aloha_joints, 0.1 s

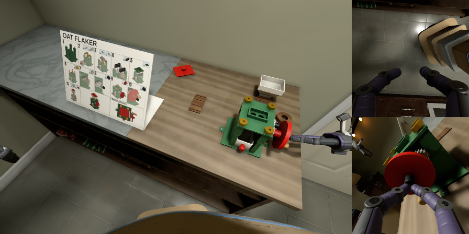R joints 43 70 -82 50 -64 90 128, 295 -430 105, 30 94 -19, 55 -33 -76, 0, tips 0 -7 146, 0 8 147. L joints 147 54 -125 136 -77 31 -128, 270 333 256, 0 0 -100, -41 -91 0, 30, tips 0 24 146, 0 -23 146. Torso joints 591. Base. Camera 89 -11 571, 59 -7 -80, -13 -99 0
[2.570, 0.942, -2.178, 2.380, -1.344, 0.540, -2.241, 0.24, 0.000, 0.024, 0.146, 0.000, -0.023, 0.146, 0.756, 1.226, -1.433, 0.871, -1.122, 1.567, 2.241, 0.00, 0.000, -0.007, 0.146, 0.000, 0.008, 0.147, 0.591, 0.000, 0.000, 0.000]

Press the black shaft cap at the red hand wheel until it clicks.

[2.570, 0.942, -2.178, 2.380, -1.344, 0.540, -2.241, 0.24, 0.000, 0.024, 0.146, 0.000, -0.023, 0.146, 0.743, 1.217, -1.389, 0.874, -1.170, 1.539, 2.214, 0.00, 0.000, 0.006, 0.139, 0.000, -0.012, 0.136, 0.591, 0.000, 0.000, 0.000]
